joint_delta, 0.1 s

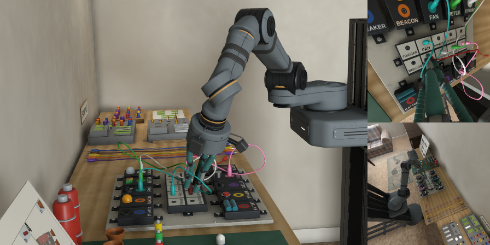R joints -25 -31 48 85 -47 74 21, 506 312 60, 22 -38 -90, 45 -78 44, 15. Torso joints 712. Camera 596 1640 515, -5 -98 -21, -100 6 -3

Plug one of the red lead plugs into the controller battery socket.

R504497509504505484510485
